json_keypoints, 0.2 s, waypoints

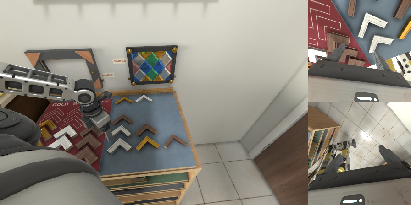R 272 -375 360, 0 0 -100, 0 -100 0, 110. L 244 403 89, 0 1 -100, -4 -100 -1, 85. Base. Head 35 43. Camera 108 48 545, 60 42 -68, 57 -82 0
{"right": {"points": [272.4, -374.6, 480.1, 272.4, -309.6, 360.1, 272.5, -439.6, 360.0]}, "left": {"points": [244.1, 401.6, 208.6, 242.0, 350.2, 88.2, 245.9, 454.9, 89.0]}, "base": [0.0, 0.0, 0.000], "head": [0.612, 0.749]}

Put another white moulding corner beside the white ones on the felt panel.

{"right": {"points": [272.2, -374.7, 480.1, 272.1, -309.6, 360.2, 272.2, -439.6, 360.0]}, "left": {"points": [261.4, 355.5, 204.8, 257.7, 303.3, 84.8, 265.3, 407.9, 84.8]}, "head": [0.604, 0.750]}
